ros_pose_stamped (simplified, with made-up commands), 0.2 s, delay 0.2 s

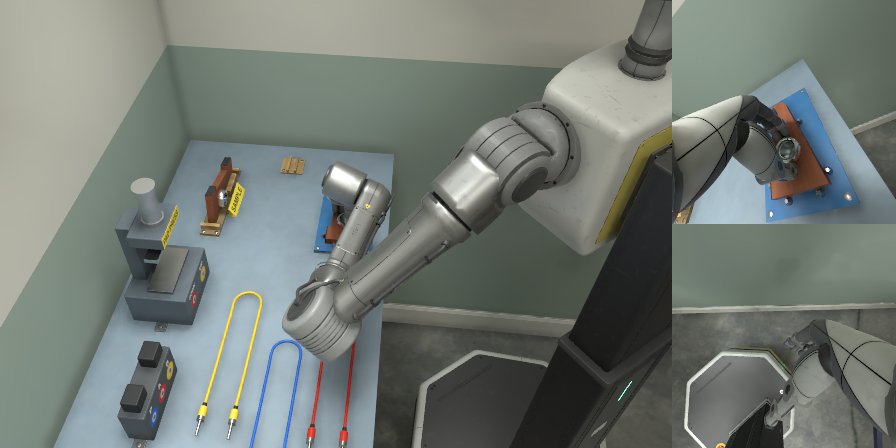R 81 -329 633, -5 72 -69, 26 -66 -70, 104, tips 9 -10 133, 25 112 135, 6 113 135, -11 113 131. L 469 248 866, -2 0 -100, -86 50 1, 47, tips 13 -20 134, 25 -82 135, 7 -83 135, -11 -83 132. Base. Camera -372 835 1904, 58 -38 -72, -55 -83 0
right_pose: {position: {x: 0.0815, y: -0.3287, z: 0.6329}, orientation: {x: -0.911, y: -0.132, z: -0.030, w: 0.390}}
right_gripper: {position: 0.1037}
right_thumb: {thumb_x: 0.0088, thumb_y: -0.0100, thumb_z: 0.1331}
right_index: {index_x: 0.0249, index_y: 0.1123, index_z: 0.1349}
right_middle: {middle_x: 0.0065, middle_y: 0.1127, middle_z: 0.1353}
right_ring: {ring_x: -0.0114, ring_y: 0.1131, ring_z: 0.1313}
left_pose: {position: {x: 0.4686, y: 0.2477, z: 0.8662}, orientation: {x: 0.499, y: -0.867, z: -0.003, w: 0.009}}
left_gripper: {position: 0.0466}
left_thumb: {thumb_x: 0.0135, thumb_y: -0.0196, thumb_z: 0.1341}
left_index: {index_x: 0.0246, index_y: -0.0823, index_z: 0.1354}
left_middle: {middle_x: 0.0066, middle_y: -0.0826, middle_z: 0.1354}
left_ring: {ring_x: -0.0112, ring_y: -0.0827, ring_z: 0.1316}
base: {forward: 0.0000, left: 0.0000, turn_left: 0.000}

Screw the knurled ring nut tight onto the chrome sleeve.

right_pose: {position: {x: 0.0814, y: -0.3294, z: 0.6326}, orientation: {x: -0.911, y: -0.132, z: -0.030, w: 0.390}}
right_index: {index_x: 0.0249, index_y: 0.1122, index_z: 0.1349}
right_middle: {middle_x: 0.0065, middle_y: 0.1127, middle_z: 0.1354}
right_ring: {ring_x: -0.0114, ring_y: 0.1130, ring_z: 0.1314}
left_pose: {position: {x: 0.4698, y: 0.2480, z: 0.8668}, orientation: {x: 0.831, y: -0.557, z: 0.001, w: 0.001}}
left_gripper: {position: 0.0468}
left_thumb: {thumb_x: 0.0133, thumb_y: -0.0198, thumb_z: 0.1341}
left_index: {index_x: 0.0246, index_y: -0.0825, index_z: 0.1354}
left_middle: {middle_x: 0.0066, middle_y: -0.0823, middle_z: 0.1354}
